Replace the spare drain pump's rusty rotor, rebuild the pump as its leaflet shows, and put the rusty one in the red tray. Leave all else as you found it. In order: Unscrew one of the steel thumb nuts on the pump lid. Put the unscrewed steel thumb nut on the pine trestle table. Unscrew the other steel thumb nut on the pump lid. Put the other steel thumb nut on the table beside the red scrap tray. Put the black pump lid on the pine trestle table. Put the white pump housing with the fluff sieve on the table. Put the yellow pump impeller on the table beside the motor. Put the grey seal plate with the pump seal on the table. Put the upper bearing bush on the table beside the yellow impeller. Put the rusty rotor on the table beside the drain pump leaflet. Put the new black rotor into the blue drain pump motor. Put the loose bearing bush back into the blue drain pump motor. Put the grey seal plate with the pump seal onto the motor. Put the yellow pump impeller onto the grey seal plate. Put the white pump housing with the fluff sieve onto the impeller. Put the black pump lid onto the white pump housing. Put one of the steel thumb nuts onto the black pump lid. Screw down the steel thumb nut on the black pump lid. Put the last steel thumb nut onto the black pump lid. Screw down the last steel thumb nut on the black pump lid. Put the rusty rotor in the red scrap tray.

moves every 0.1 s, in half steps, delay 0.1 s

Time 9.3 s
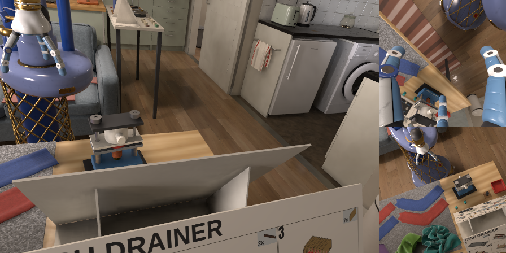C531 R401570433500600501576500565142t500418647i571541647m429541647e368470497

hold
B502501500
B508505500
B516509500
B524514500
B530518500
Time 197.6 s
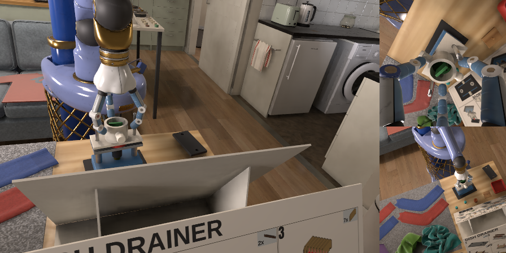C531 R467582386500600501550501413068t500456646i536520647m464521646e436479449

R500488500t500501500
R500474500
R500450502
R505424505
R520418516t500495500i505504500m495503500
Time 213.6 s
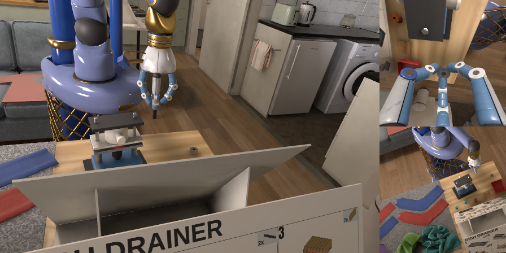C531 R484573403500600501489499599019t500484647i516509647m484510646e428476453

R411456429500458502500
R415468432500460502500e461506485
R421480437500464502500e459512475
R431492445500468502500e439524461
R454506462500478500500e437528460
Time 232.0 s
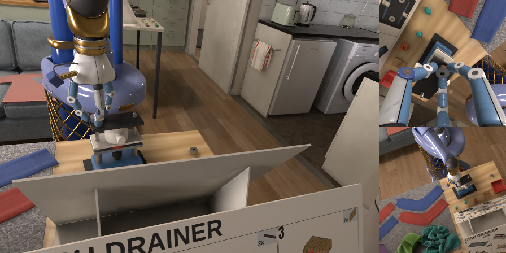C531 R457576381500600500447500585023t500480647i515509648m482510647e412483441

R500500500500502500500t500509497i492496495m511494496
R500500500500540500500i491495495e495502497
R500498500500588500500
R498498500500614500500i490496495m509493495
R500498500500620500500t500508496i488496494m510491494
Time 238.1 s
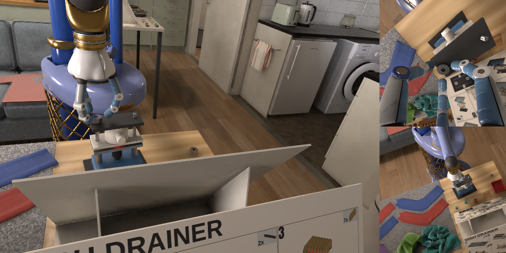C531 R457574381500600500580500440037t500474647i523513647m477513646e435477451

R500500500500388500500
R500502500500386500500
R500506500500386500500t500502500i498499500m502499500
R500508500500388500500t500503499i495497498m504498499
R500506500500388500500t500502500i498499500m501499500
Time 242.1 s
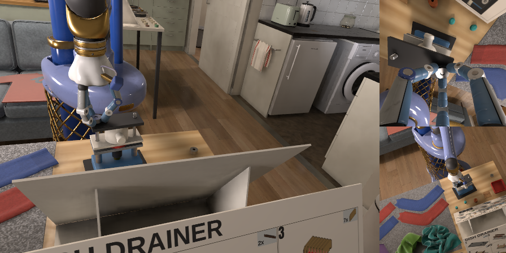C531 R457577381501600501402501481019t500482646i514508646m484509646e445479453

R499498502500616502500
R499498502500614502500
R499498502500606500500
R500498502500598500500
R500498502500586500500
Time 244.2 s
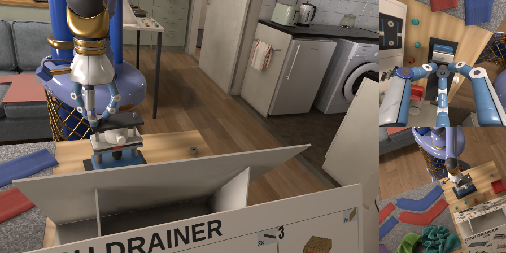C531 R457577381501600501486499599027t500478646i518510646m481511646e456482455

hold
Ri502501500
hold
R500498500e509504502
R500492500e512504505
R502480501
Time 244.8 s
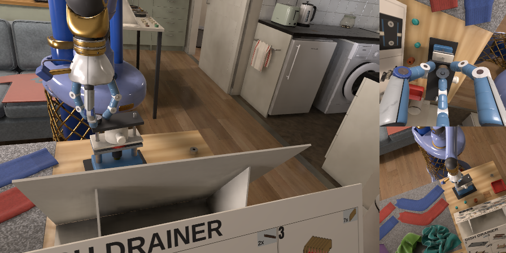C531 R457577381501600501486499599033t500476646i521513647m479512646e458483455

R502464501500496500500t500498500i502500500m499501500
R515446509500476500500
R530438515500450500500t500499500
R549454523500422500500
R563480530500402502500
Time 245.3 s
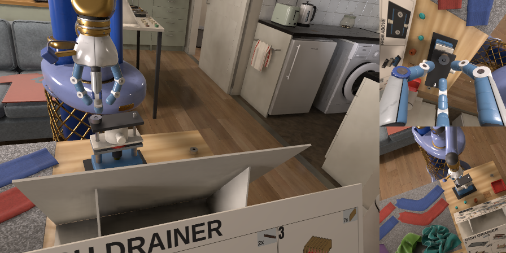C531 R461565383501600500462500592036t500474646i523513647m478513646e453478461

R568502533500394502500
R568516535502394500500
R568528533502394500500
R568534533502392500500
R568538533501392498500
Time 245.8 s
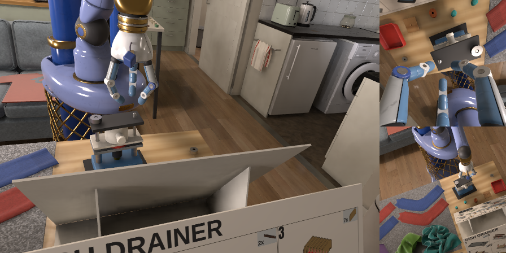C531 R477567391499600501404499529036t500474646i523513647m478513646e453477463

R568540533500394498500
R568546533500392498500
R568550535500392498500
R566552533502392500500
R568554533502392500500
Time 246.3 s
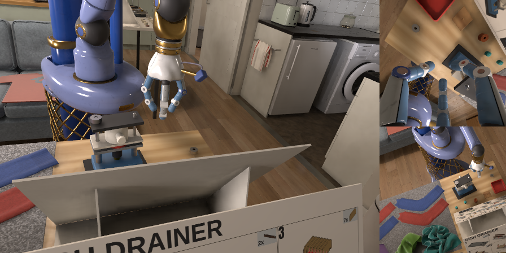C531 R496579400500600501424500435036t500474646i523513647m478513646e457480462

R570560532500392498500
R568564533500394498500
R563568532501398498500
R559570529501406498500
R540556519500436498500
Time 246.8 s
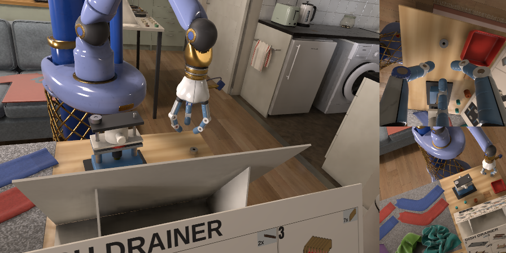C531 R515597410499600501521501402036t500474646i523513647m478513646e468489455

R521538511500466498500
R507520504500486498500
hold
R498500500500500500500
hold
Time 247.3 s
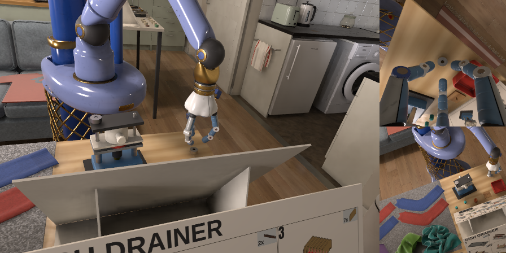C531 R519604412500600501544501410036t500474646i523513647m478513646e470491453

R500502500
R500510500
R500522498
R500538498
R500546498
R500540500
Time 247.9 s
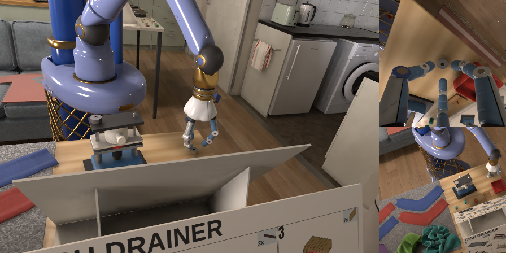C531 R519610412500600501543501410036t500474646i523513647m478513646e473495451

R500526500
R498512500
hold
hold
hold
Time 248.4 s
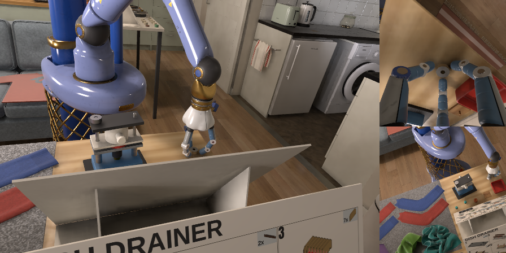C531 R519615412500600501543501410036t500474646i523513647m478513646e474497450

Rt500505500i495498500m503498500
hold
Rt500505500i495498500m503498500
Rt500505500i495497500m504498500
R500500500t500505500i495497500m504498500
Rt500502500i495497500m504498500
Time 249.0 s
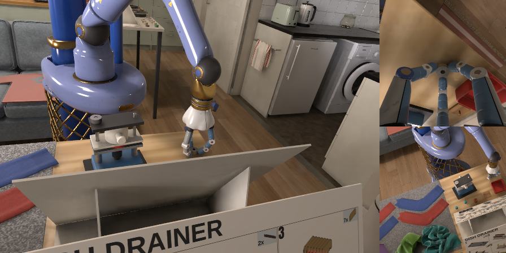C531 R519615412500600501543501410026t500480647i518510647m481511646e474496450

Rt500499499i500500499m504498500
Rm504497500
Rt500504499i495496498m502498499
Rt500508498i489493496m506496497
Rt500509497i488493495m508496495
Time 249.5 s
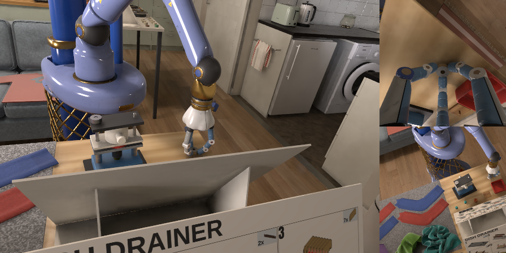C531 R519615412500600501543501410021t500481647i516509647m485509647e474496450

hold
Rt500508497
hold
hold
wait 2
R500502500
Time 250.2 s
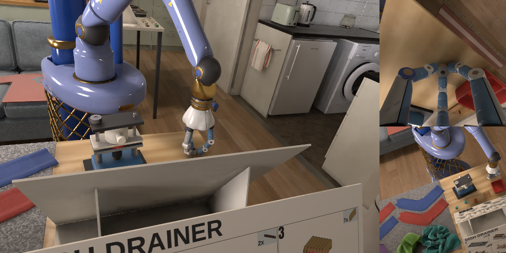C531 R519615412500600501543501410020t500482647i516510647m485508646e474496450

hold
hold
R498486499500492500500t500509496i487492494m509496496
R493468496500480500500t500510495i486492492m511495495
R477448489500448500500t500508497i489493495m507497497
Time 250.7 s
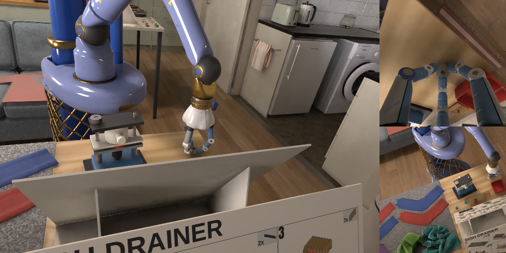C531 R519613412500600501547501412020t500482647i515510647m485508646e473496450

R463436484500416500500
R456434480500400500500t500508497i488492494m509497496
R455438478500394502500t500510496i487491493m510496496
R454442478500392502500t500510495i485490492m512495495
R453444476500392502500m511495495
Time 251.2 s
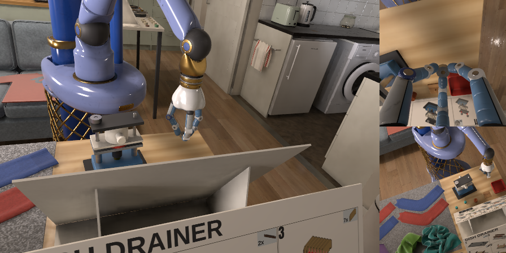C531 R509597407500600500597500474020t500483647i515510647m485509646e459487448

R455448476502392501500
R455450478502390501500
R454450478500390500500
R454450478500390500500
R454454478500392502500
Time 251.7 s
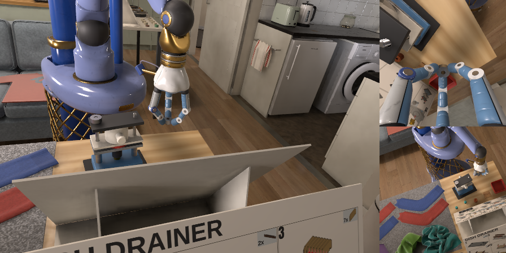C531 R496583401501600500573499568019t500483646i515510647m485509646e444481448

R455454476500392502500
R453454476500392500500
R454456478500390500500
R454460478500390500500
R458462479500396502500
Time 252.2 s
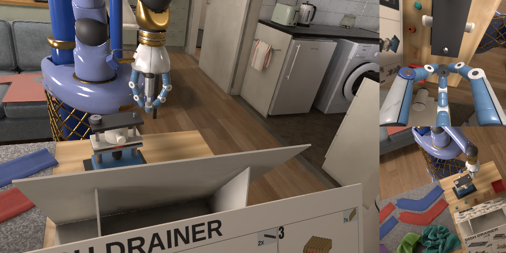C531 R484571395501600500482500598019t500483646i515510647m485509646e433478449

R468478485502418501500e456506482
R477490489502440501500e428522452
R483494490500466500500e431526453
R492494494500486498500t499510496i484490491m511496495e461514477
Rt499508496i486491492m509497496e490504494
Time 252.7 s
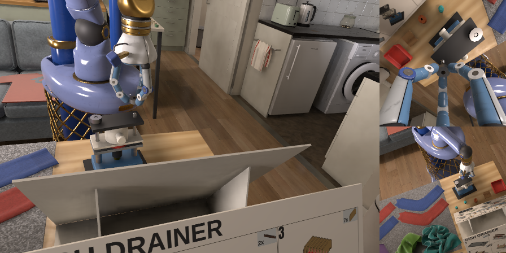C531 R477566391500600501431500572019t500483646i515510647m485509646e419481443

Rt499507497i488492493m508498497
Rt499507497
R500506502500500502500t499507497
R501516504t499507497e497508488
R500528502e491514480
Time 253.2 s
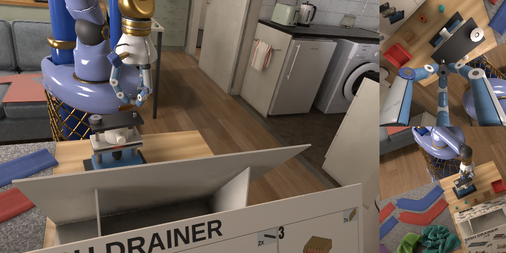C531 R477567391500600501431499572020t500482646i515510647m485509646e418481442

R500534500e486518475
R500530500e486518475
R500522502e489516480
R500512502e493510489
R500506500e499504494
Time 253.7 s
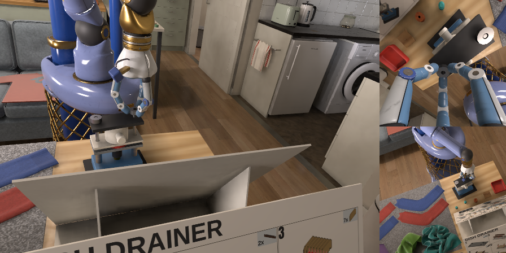C531 R477574392500600501431499572020t500482646i515510647m485509646e415485436

Re500500498
hold
hold
R500500500
R500504500
R498506500498530500500
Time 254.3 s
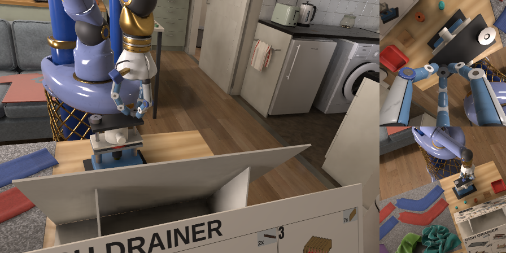C531 R477575391500600501431499572020t500483646i515510647m485510646e415486436

R498502500498578500500
R498502500500610500500t499508497i487492493m509496496
R498502499500622500500t499509496i485492492m510496495
R498502499500622500500t499511496i484492492m511495495
R498502500500622500500t499510496
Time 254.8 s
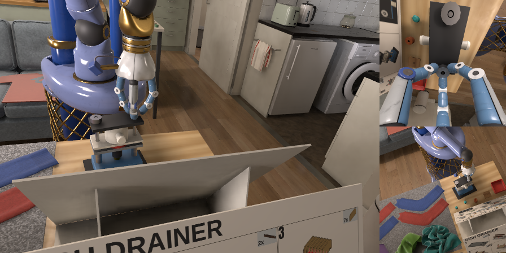C531 R477575391500600501516499599020t500483646i515510647m485509646e422482441

R498502500500624500500t499510496i485491492m511496495
R498502500500624500500t499510496
R498502500500620500500
R500502502500620500500
R500502502500622500500
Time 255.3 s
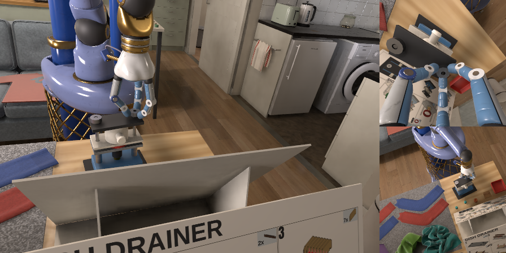C531 R477576391501600501592499539019t500483646i514511647m484510646e427479446

R500502500500622500500t499509496i485490492m512496495e515498509
R500502500500620500500t499509496
R500502500500620500500t499509496
R500502500500620500500t499509496m512495495
R500502500500620500500t499509496
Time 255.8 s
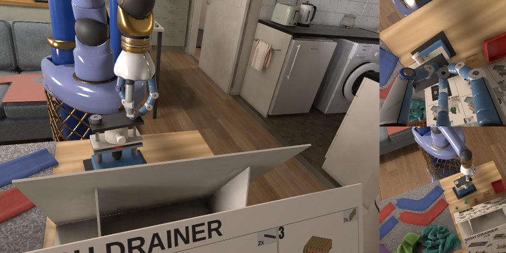C531 R477576391500600500575500434020t500483646i515510647m485510646e431478449

R502502500500620500500t499509496
R502502500500622500500t499509496
R500502500500620500500t499510496
R500502500500622500500t499510496
R501502498500622500500t499510496
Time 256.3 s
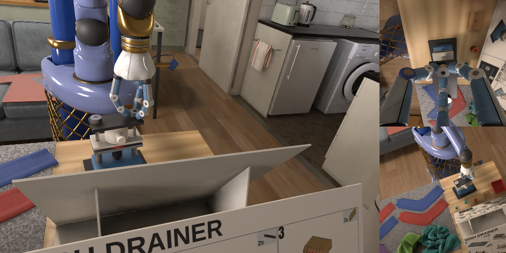C531 R477576392500600501474501403019t500483646i515510647m485510646e436477452

R500502498500620500500t499510495
R500502498500622500500
R500502498500622500500e509500504
R500502498500620500500
R500502498498622500500t499510495m510496495
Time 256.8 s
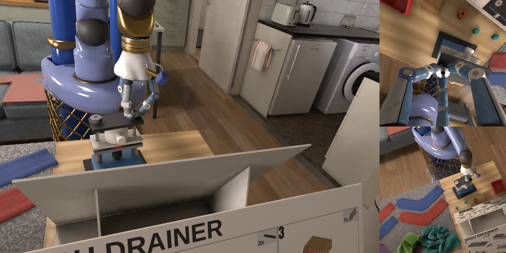C531 R477576392501600501400501492019t500482646i515510647m485509646e440477454

R500502498499622502500
R500502498500620500500
R498502499500600500500
R498502500500570500500
R498502500500550502500
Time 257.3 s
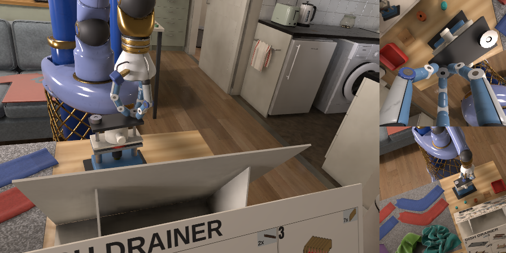C531 R477576392501600501436500577020t500483646i514510647m484509646e443477456

R498502500500544502500t499510496i485491492m512496495e544506518
R498504500500544500500e576512535
R500500500500538500500t499510496m512497496e581518538
R500500498500522500500
Rt499510495i486491492m512496495
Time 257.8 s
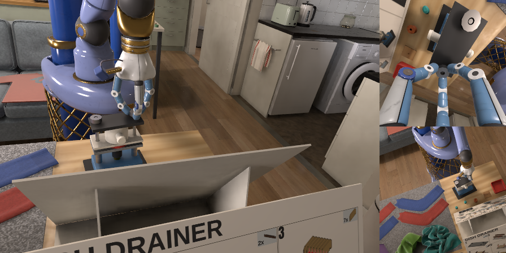C531 R477576391501600501465499594020t500483646i514510647m484510647e457480462

R498500500t499510496
hold
Rt499507497i490493494m509497496e509502504
Rt500502499i497498499m503499499
R500502500500486500500t500499500i500501500m500501500e511504503
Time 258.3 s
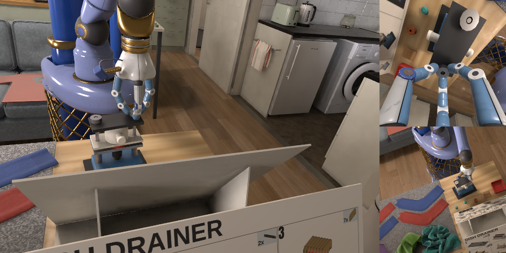C531 R477576392500600501466499594020t500482646i515511647m484509647e458480463

R498500500500442500500i501501500m499501500
R500498500500402500500t500498500i502501500m499502500
R500496498500382500500t500498500i503501500m498502500
R500492500500378500500t500494500i507503500m494503500
R500492502500380500500t500492500i507502500
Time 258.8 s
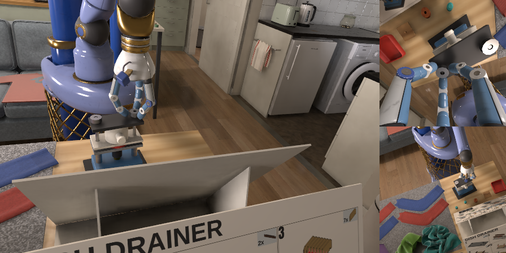C531 R477576391500600501412499547026t500479647i517512647m482511647e456479461

R500492500500382498500t500495500
R500494500500380500500i503500500
R498494500500382500500
R500496500500382500500
R500500500500380500500
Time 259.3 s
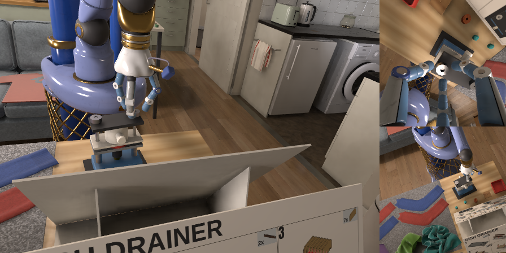C531 R477574392500600501418500443038t500473647i523514647m477513647e449477460

R500500500500380500500i500499500
R500500500502380500500
R500500500502380500500
R500500498500380500500
R498498500500380500500
